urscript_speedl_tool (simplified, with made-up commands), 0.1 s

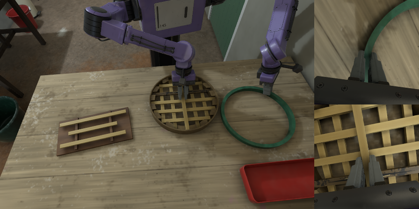R 78 669 452, 1 95 -33, -100 0 -5, 15. L 468 678 471, 28 94 -20, -59 0 -80, 13. Camera 702, -5 85 52, 100 6 0

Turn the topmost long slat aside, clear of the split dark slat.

right: speedl(in_tool([0.028, 0.000, -0.083, 0.00, 0.00, 0.00]), a=5)
right: rq_move(255)
left: speedl(in_tool([0.000, 0.000, 0.000, 0.00, 0.00, 0.00]), a=5)
left: rq_move(254)
